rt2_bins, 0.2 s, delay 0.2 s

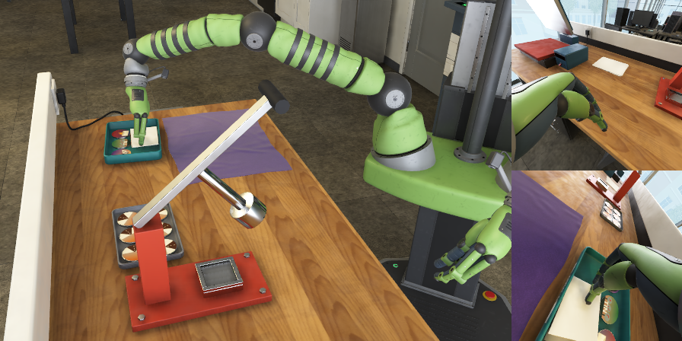R 368 -875 908, 3 -11 -99, 80 60 -4, 11, tips 17 21 147, 15 59 143, 6 34 80. L 662 29 1019, 5 -57 -82, -100 -9 0, 6, tips 17 -26 146, 15 -61 144, 6 -34 82. Camera 1420 60 1634, -76 -40 -52, -47 88 0

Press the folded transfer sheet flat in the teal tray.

0 128 128 128 128 128 128 238 128 128 128 128 128 128 128 128 128 128 128 128 128 128 128 240 128 127 129 128 128 128 128 128 128
